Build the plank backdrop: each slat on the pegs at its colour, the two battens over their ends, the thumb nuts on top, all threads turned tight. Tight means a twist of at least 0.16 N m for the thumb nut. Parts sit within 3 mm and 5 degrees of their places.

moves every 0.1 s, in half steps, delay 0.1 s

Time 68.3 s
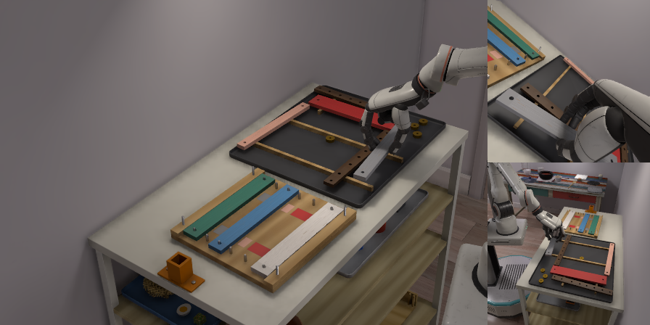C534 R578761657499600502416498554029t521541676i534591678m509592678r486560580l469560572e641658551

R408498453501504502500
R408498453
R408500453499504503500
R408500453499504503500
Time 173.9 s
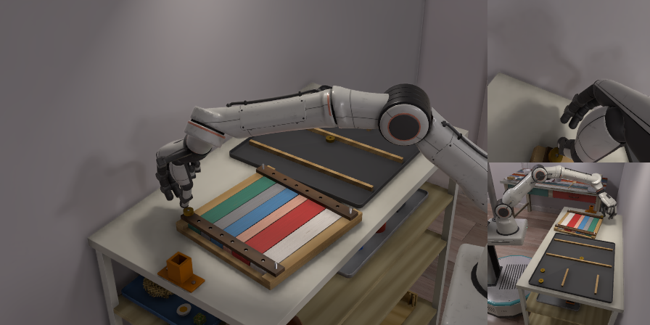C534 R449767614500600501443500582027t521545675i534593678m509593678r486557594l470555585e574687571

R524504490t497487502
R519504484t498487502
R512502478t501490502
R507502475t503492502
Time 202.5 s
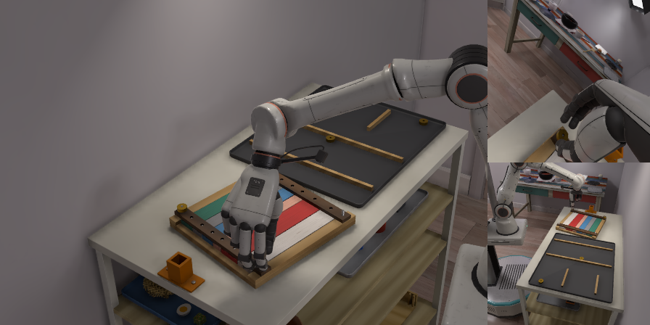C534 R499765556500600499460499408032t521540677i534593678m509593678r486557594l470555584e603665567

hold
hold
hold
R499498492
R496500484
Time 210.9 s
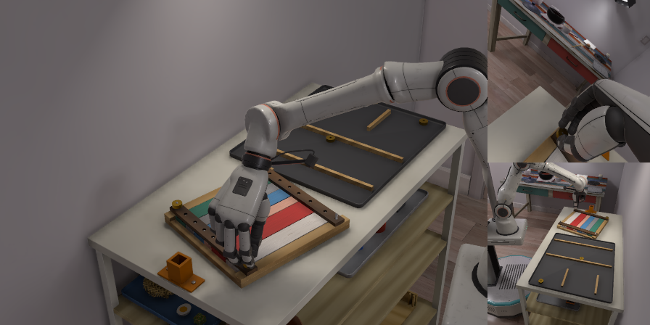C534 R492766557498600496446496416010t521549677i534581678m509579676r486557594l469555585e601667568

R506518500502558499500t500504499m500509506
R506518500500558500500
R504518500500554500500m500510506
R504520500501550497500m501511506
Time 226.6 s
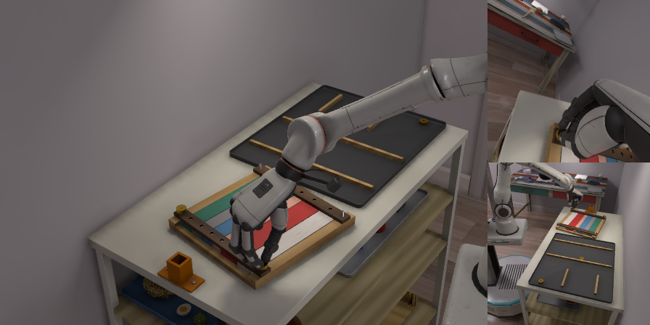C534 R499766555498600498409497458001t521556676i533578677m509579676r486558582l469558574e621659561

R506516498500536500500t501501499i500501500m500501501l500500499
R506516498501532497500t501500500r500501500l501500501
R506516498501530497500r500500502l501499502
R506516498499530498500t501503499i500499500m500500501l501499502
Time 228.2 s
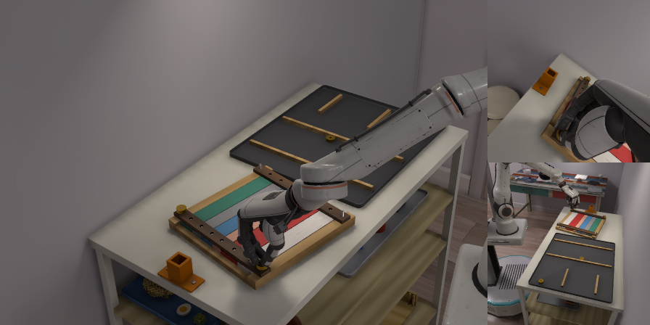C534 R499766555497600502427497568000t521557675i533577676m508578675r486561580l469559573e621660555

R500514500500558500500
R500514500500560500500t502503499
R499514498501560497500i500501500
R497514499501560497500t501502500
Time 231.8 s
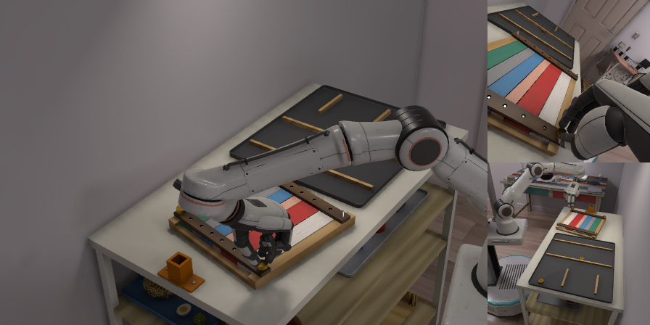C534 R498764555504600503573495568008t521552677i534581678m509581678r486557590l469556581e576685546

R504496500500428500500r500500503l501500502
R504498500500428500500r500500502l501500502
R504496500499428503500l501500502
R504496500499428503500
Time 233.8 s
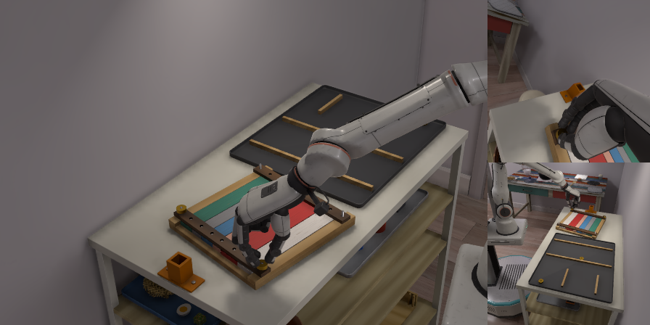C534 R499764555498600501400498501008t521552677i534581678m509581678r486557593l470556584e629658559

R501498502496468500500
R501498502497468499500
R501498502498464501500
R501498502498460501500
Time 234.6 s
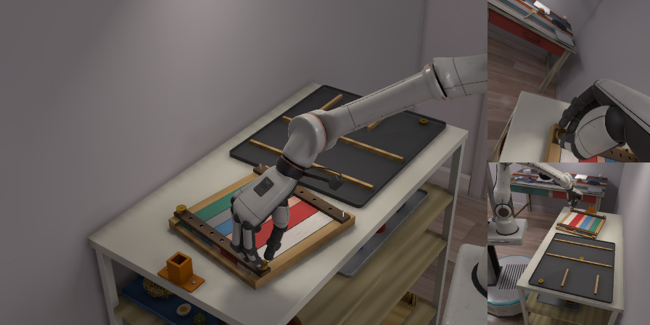C534 R499764555498600499415498447008t521552677i534581678m509581678r486557593l470556584e620660562

R502498504497432497500
R500500504497430497500
R502500504497428499500
R502500504498428496500
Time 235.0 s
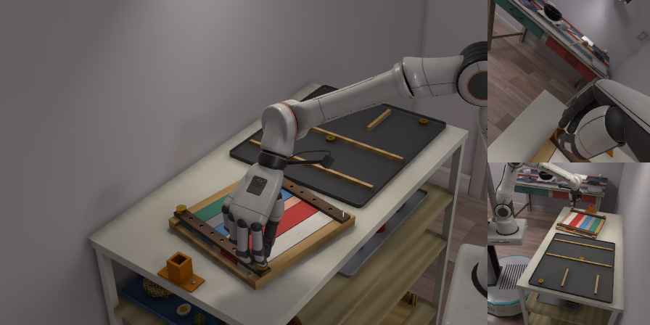C534 R499764555499600498452497412008t521552677i534581678m509581678r486557593l470556584e606664566

R501498502498428496500
R501500502498428496500
R501500502500430496500
R500500500500438496500
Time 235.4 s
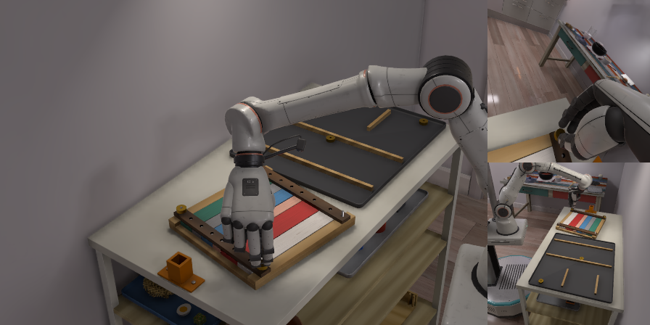C534 R498764555499600497505497400008t521552677i534581678m509581678r486557593l470556584e590673569

R500500500500454496500
R503504501500474496500
R504512500
R503516503501502497500
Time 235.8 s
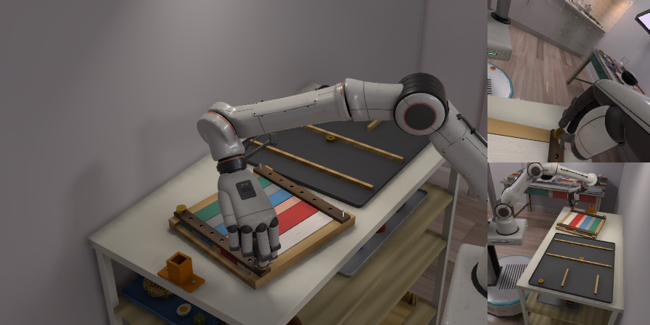C534 R498764555501600496540496409008t521552677i534581678m509581678r486557593l470556584e579681569

R503516503502508499500
R503516503502516499500
R504516505502524499500m499501502
R504514505502536499500
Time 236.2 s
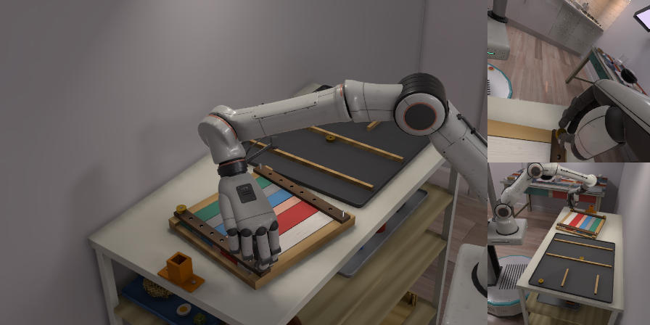C534 R498766555502600497535496406008t521552677i534581678m509580676r486557593l470556584e580680569

R504514505502550499500
R504516505500556500500m500502503
R504516505500558500500m500503503
R506516504502558499500
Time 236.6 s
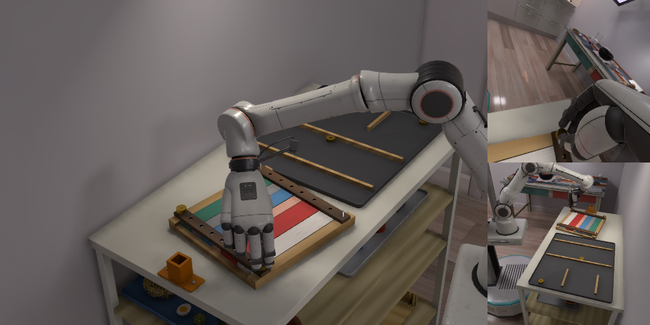C534 R498766555501600496501496400007t521551677i534581678m508579676r486557593l470556584e589674569

R505516502502560499500m501504504
R505516502502560499500m501505504
R507516501502558499500t501501499
R507518501502558499500m501506504
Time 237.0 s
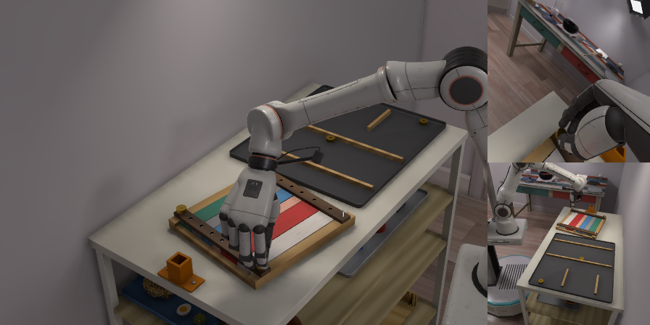C534 R498766555500600496458497409008t521551677i534581678m509579677r486557593l470556584e602666567

R507518501502558499500
R509518501502558499500m500507504
R508518499502558499500
R508518499502554499500t500501501m500508505
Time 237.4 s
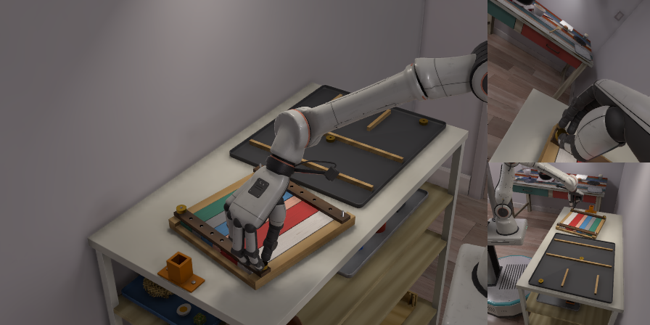C534 R498766555498600497423497436007t521552676i534581678m509579677r486557593l470556584e615661563

R508518499501550497500
R508518499501546497500m501509505
R508520499501538497500
R508520499501532497500t501499500m501509505
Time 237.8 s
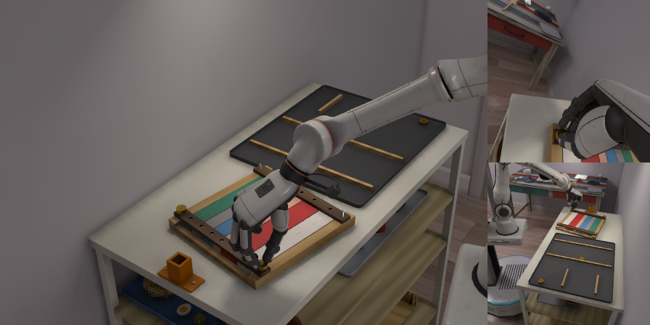C534 R499765555497600499405497470006t521553677i534581678m509580677r486557593l470556584e624659560

R506520498501530497500
R506520498501522497500t501498500
hold
R506520500498502496500t501498500m500509505
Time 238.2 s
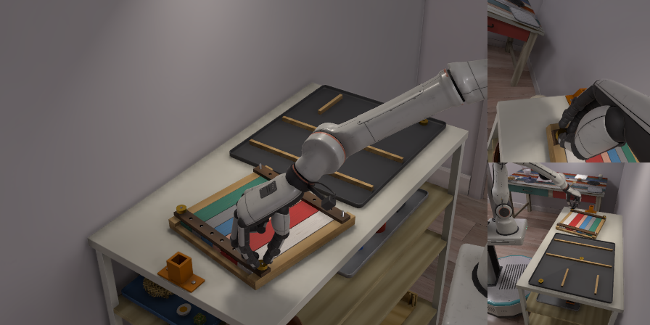C534 R499765555496600500400496491007t521553676i534581678m509580677r486557593l470556584e628658559

hold
Rm500510505
R500500500500500500500t499500500
hold
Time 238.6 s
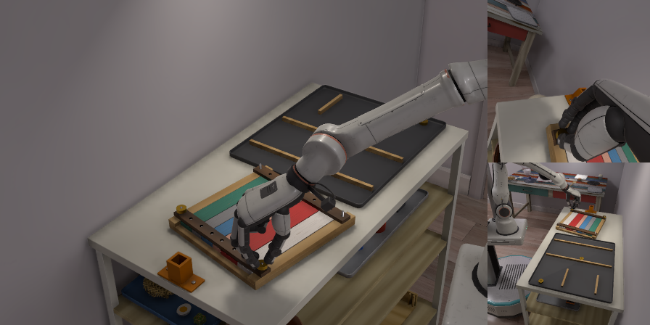C534 R499765555496600500400496492008t522551676i534581678m509580677r486557593l470556584e628658559

Rm501505503
R501500502m500494497
Rt500501500m500492496
hold
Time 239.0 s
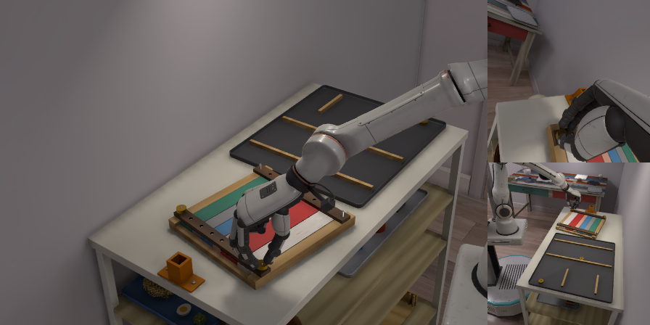C534 R498765555496600500400496492012t521551676i534581678m509587681r486557593l470556584e628658559

R503494501
R503490501
R501492502499500498500
R502500504
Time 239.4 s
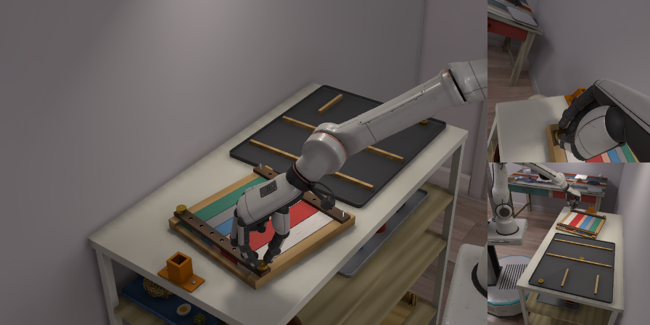C534 R499765555496600500400496492008t521552676i534581678m509582678r486557593l470556584e628658559

R503502503501488497500
R503500501499472498500
R501498502497464499500
R501498502498460501500
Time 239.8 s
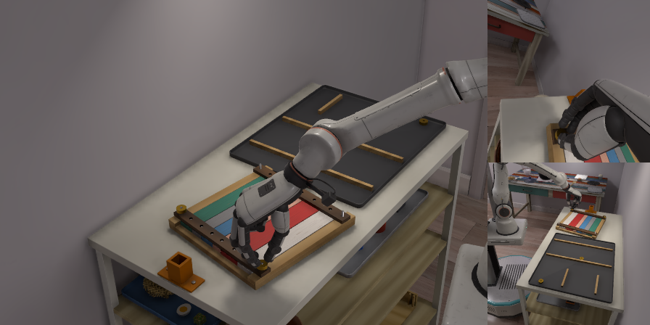C534 R499765555498600500402498482008t521552676i534581678m509582678r486557593l470556584e626659560

R501496502498458501500
R501498502498454501500
R501498502498446501500
R501498502498438501500
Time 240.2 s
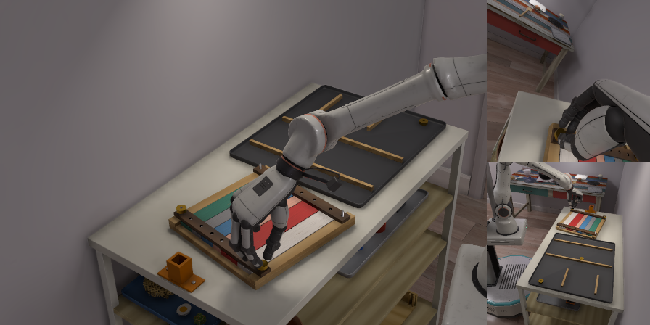C534 R499765556498600499413498451008t521552676i534581678m509582678r486557593l470556584e620660562

R501498502497432499500
R499500503497430497500
R499500503497430497500
R502500504499430498500
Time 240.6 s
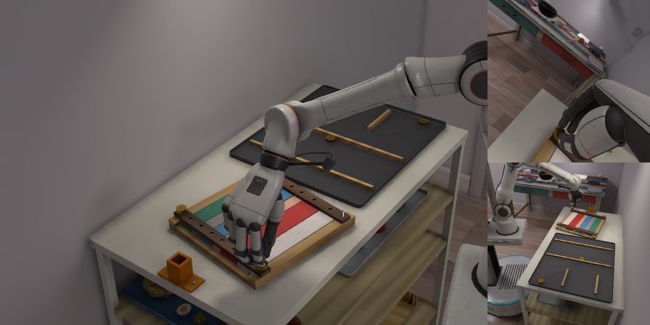C534 R498764556498600497448497415008t521552676i534581678m509582678r486557593l470556584e607664566

R502498504499428498500
R501500502498430496500
R500500500500430496500
R500500500500434496500
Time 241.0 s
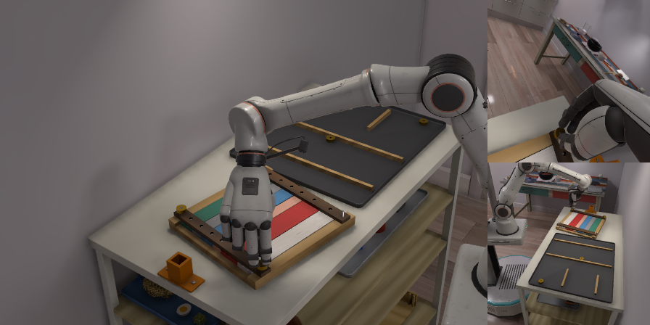C534 R498764556499600496499496400008t521552676i534581678m509582678r486557593l470556584e591672570

R500500500500448496500
R501502502501464497500
R503508501501482497500
R504516500
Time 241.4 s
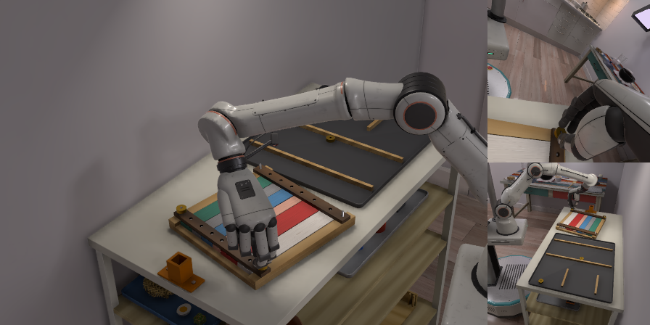C534 R498765556501600496538496408008t521552676i534581678m509582678r486557593l470556584e580681569

R503518501501504497500
R502518504502512499500
R502516506502520499500
R504516505502530499500m500504503
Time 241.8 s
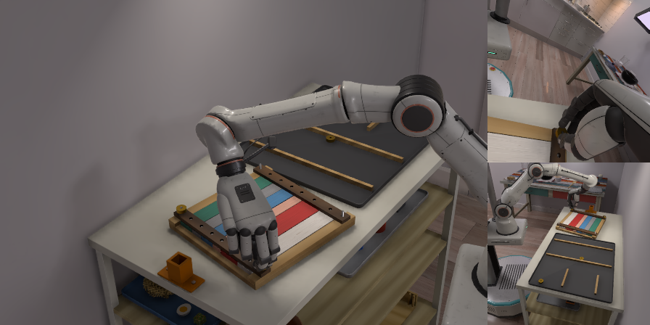C534 R498766555502600496537496407007t521552676i534581678m509578675r486557593l470556584e579681569

R504516505502544499500
R506516504502554499500m500505504
R506516504502558499500m500506505
R505516502502560499500m500507505
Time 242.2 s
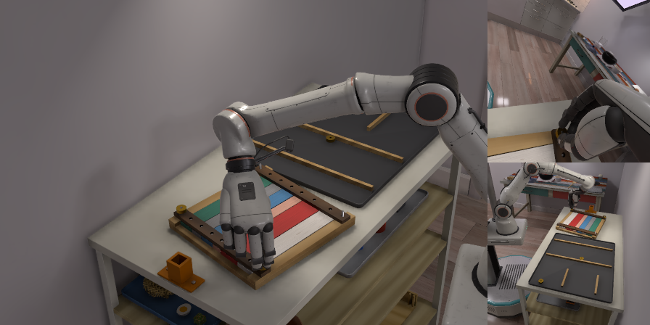C534 R498766556502600496507496400006t521552677i534581678m509578675r486557593l470556584e587675570

R505516502503558501500m500508506
R505516502503558501500m501510506
R505516502502560499500m501511507
R504516500502558499500m501512507
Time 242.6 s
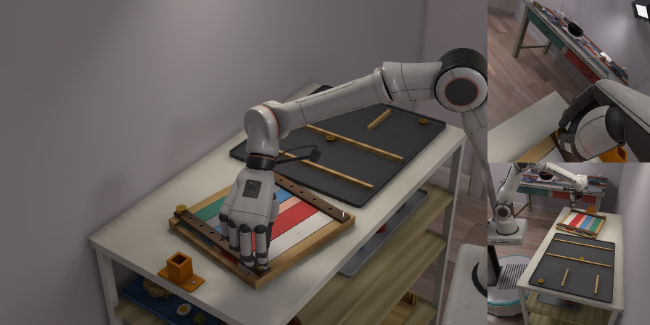C534 R498766556500600496463496407007t521551677i534581678m508577675r486557593l470556584e600667568

R504516500502558499500
R504518500502558499500t501501500m501513507
R504518498502558499500m501514508
R504518498500556500500m500515508
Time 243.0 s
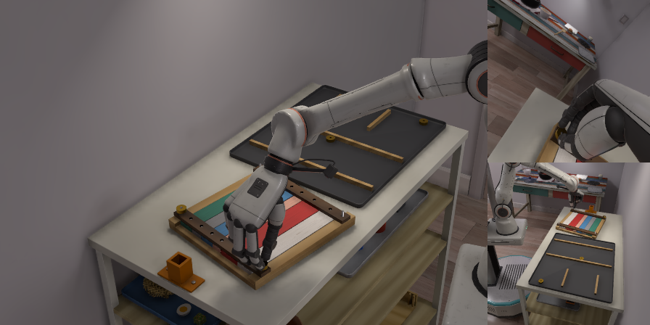C534 R498766556499600497426497432007t521551677i534581678m509577676r486557593l470556584e613662564

R504518498500554500500m500516508
R504520500502550499500m500517508
R504520500501542497500t502501500
R504520498501536497500t502501500m501518508
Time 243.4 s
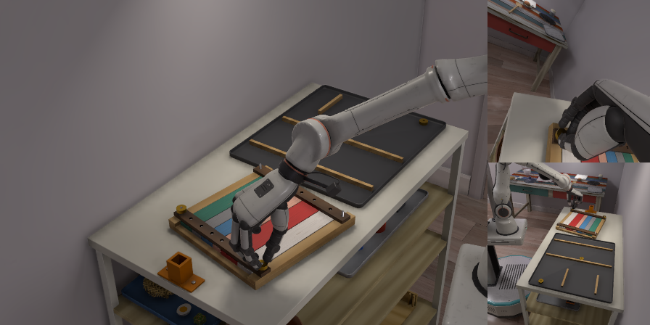C534 R498766556497600498406496467007t521551677i534581678m508578676r486557593l470556584e623659561

R502522499501532497500m501519508
R502522499501530497500
R504522500501530497500m501520508
R503522501501530497500m501520509
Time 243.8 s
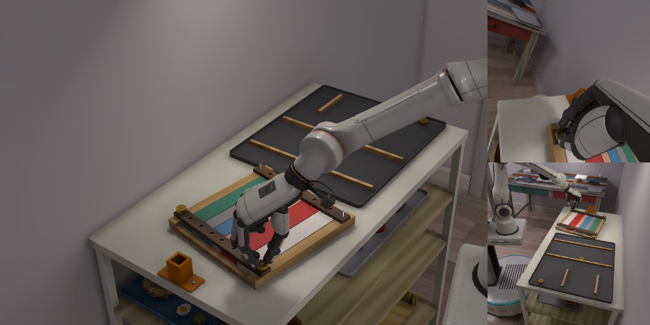C534 R499766556497600499400497491006t521552677i534581678m509578677r486557593l470556584e627658559

R503522501499528498500m501520509
R503522501499528498500m501521509
R503522501501532497500
R501522502501536497500m501521508
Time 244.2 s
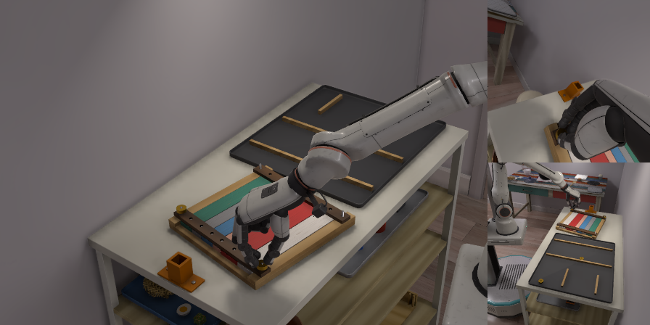C534 R499765555496600500401496513007t522552677i534581678m509579677r486557593l470556584e628658558

R501522502499536498500m501521508
R501522502499542498500t500499500m501522508
R501522502501552497500
R500522504501558497500
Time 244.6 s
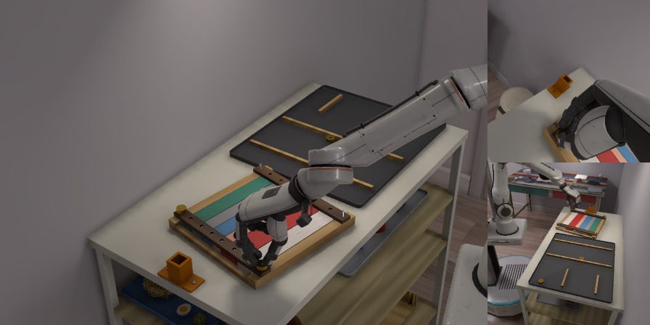C534 R499765555497600501411496545008t522552677i534581678m509581678r486557593l470556584e625659556

R500522504499560498500t499500500m501521508
R502522504499560498500
R502522504501558497500
R502522504500558496500
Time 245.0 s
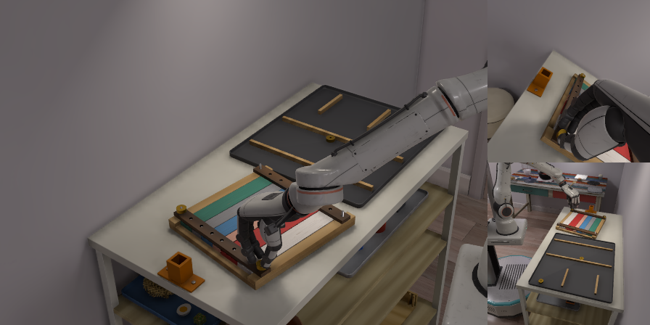C534 R498766554497600503435496576008t521552677i534581678m509582678r486557593l470556584e618660554

R499516503498558496500m500494497
R499516503499560498500m499483494
R502516504502558499500t502499501m499484494
R502516504504558498500m499491497
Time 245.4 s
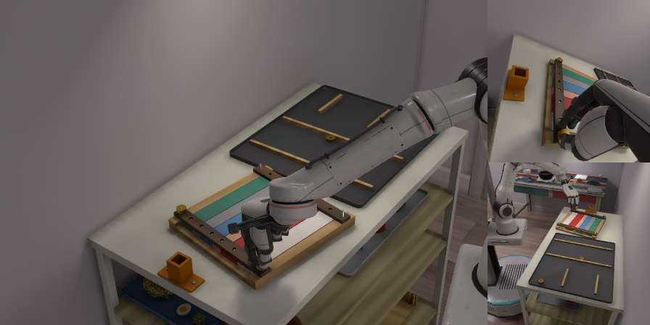C534 R498766555499600502474497596012t520553676i534581678m510590681r486557593l470556585e605665549

R501516502501560497500m500496498
R501516502501558497500t503498501
R501516502501558497500
R499514503501560497500t503496501m500496498
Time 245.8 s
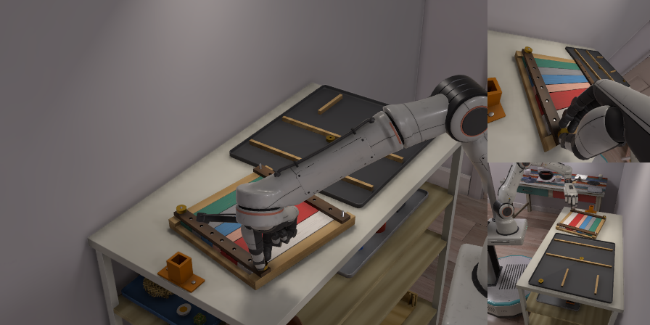C534 R498766555501600503517497598008t520554676i534581678m509584679r486557593l470556585e592672546

R499514503501558497500
R499514503502558499500m499495498
R499514503500560500500t502495502m499494498
R498514501500558500500t502494502m499493498
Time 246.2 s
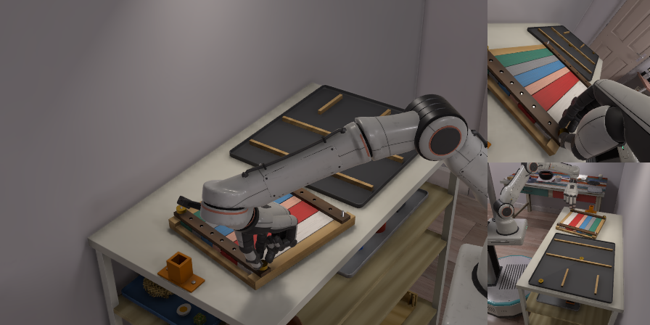C534 R498767555502600503558496581008t521554676i534581678m509584679r486557593l470556585e580681545

R498514501499558498500t502494502
R498514501499550498500t502493502m500492497
R498512501500540500500m500491497
R498508501500524500500
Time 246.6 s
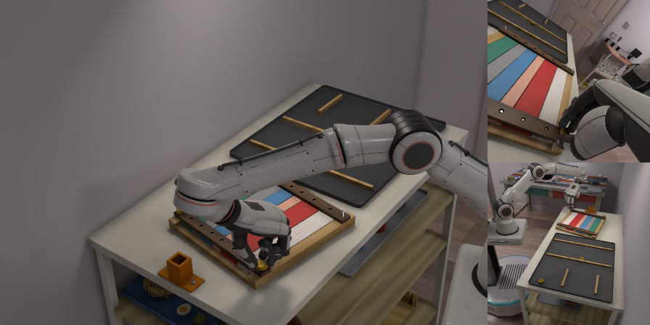C534 R498767555504600502587495550014t523548678i534581678m508585679r486557593l470556585e571690548

Rt499501500i500499500m500490497
Rt499502499
Rt498503499m500490497
Rt498504499m500489497
R496500500t498505498m500489496
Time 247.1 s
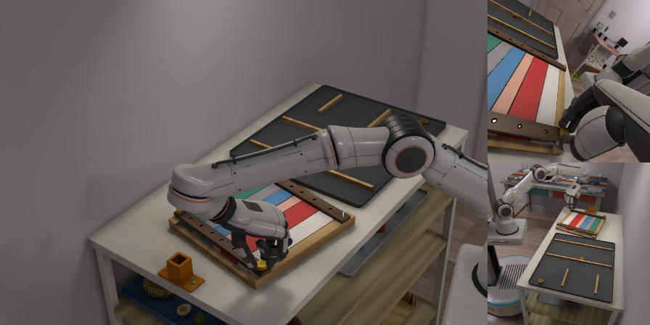C534 R498767555505600502591495541014t523547678i534581678m509584679r486557593l470556585e569692549

R496490500m499488496
R496486502t499506498
R501486502t499507499m499489495
R501488502501492502500t500505499
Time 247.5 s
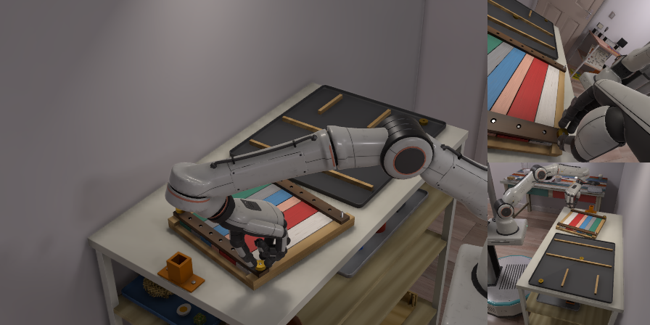C534 R498766555505600502591495541010t521550676i534581678m509581679r486557593l470556585e569693549

R503490501501476502500t500501500m500495497
R504494500500456500500t500498500m500506502
R504496500500440500500m500509503
R504498498501430502500t501498501m500507503
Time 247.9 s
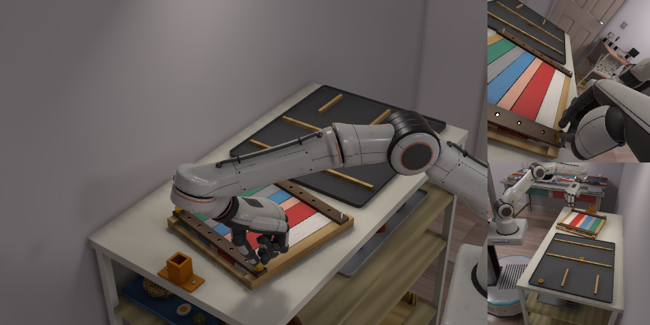C534 R498765555505600502582495557002t521554676i534581678m509574675r486557593l470556585e572689547

R504496500499428503500
R504496500501430502500
R504496500501428502500
R504496500501428502500
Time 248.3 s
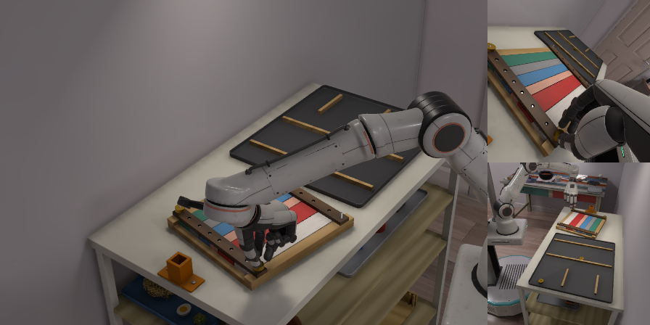C534 R498765555503600503535496594008t522552677i534581678m509581678r486557593l470556585e589674545

R505496502501428502500
R505496502501428502500
R505496502499428503500
R505496502499428503500
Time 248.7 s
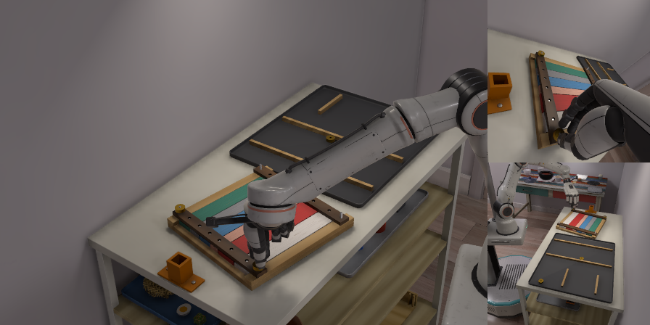C534 R498765555501600504487496599008t522552677i534581678m509581678r486557593l470556585e601667548

R505496502501428502500
R503496503501428502500
R504498505498428501500
R506498504498430501500
